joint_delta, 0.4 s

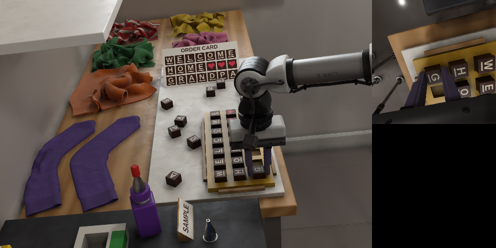R joints -98 88 100 103 95 81 73, 578 363 40, 0 1 -100, 98 20 0, 25. Torso joints 685. Camera 485 1137 671, 25 -81 -54, -97 -22 -12

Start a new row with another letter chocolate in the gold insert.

R500499500498499499502515
